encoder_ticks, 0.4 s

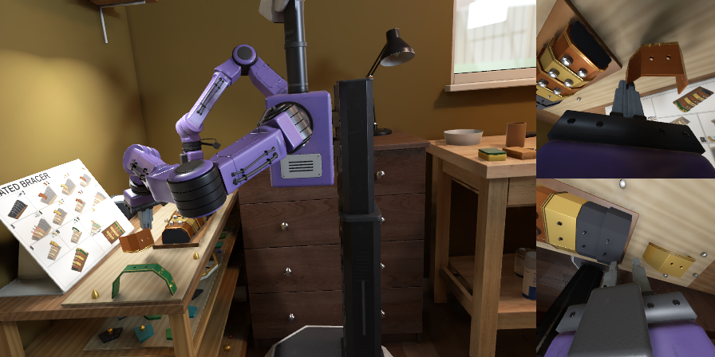R joints 143 15 30 114 -29 -53 30, 442 -125 131, 0 0 -100, 56 -83 0, 26. L joints 61 61 113 116 50 87 167, 496 186 94, 23 -26 -94, 64 76 -5, 2. Torso joints 691. Base. Camera -12 1118 444, 15 -96 -24, -99 -13 -8
3670,2224,2393,3347,1720,1440,2389,26,2738,2740,3337,3371,2613,3037,3953,2,691,0,0,2048

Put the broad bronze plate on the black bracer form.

3670,2225,2392,3347,1721,1440,2389,26,2876,2638,3222,3233,2617,3310,3797,5,691,0,0,2048
